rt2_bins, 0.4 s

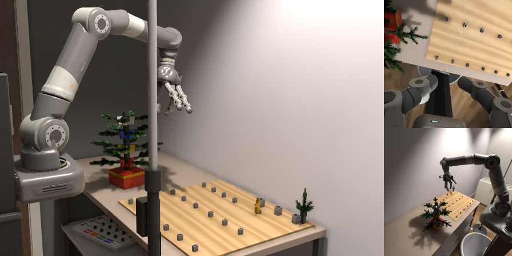R 555 183 1134, -17 -13 -98, 31 -95 7, 30, tips 0 -28 176, 30 118 163, 0 25 178, -30 124 157. Base. Camera -204 -1408 1436, 48 85 -21, 87 -49 1

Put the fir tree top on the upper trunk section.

0 136 80 123 131 122 187 205 128 128 128 128 130 127 128 128 128 128 128 128 128 128 128
